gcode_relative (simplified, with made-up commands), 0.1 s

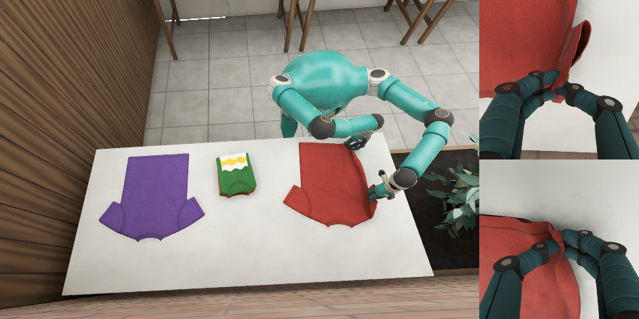R 310 148 818, 1 -8 -100, 1 100 -8, 1, tips 0 -8 143, 12 10 145, -12 11 145. L 609 150 891, 2 -1 -100, 1 100 -1, 0, tips 0 3 141, 12 -7 144, -12 -7 144. Base. Camera 888 -434 1963, -43 -1 -90, 6 100 -4

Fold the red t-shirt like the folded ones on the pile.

T1 G91 G1 X0.5 Y-1.2 Z3.0 A0.5 B-0.2 C0.0 S0.0
